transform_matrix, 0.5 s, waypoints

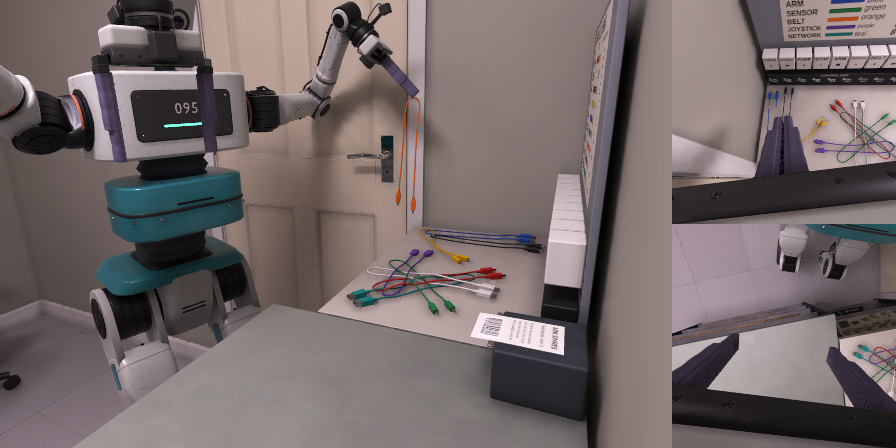R 351 -128 1133, 0 0 -100, 0 100 0, 128. L 283 556 1208, 58 33 -74, 50 -87 0, 2. Base. Camera 1013 -391 1193, -71 64 -27, 68 73 -4
right matrix: -1.000 0.001 0.000 0.351 0.001 1.000 0.002 -0.128 0.000 0.002 -1.000 1.133; gripper: 0.128
left matrix: 0.643 0.500 0.580 0.283 0.372 -0.866 0.333 0.556 0.669 0.001 -0.743 1.208; gripper: 0.002
base: 0.000 0.000 0.000

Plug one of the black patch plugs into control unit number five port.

left matrix: 0.643 0.500 0.580 0.283 0.372 -0.866 0.334 0.556 0.669 0.001 -0.743 1.208; gripper: 0.000
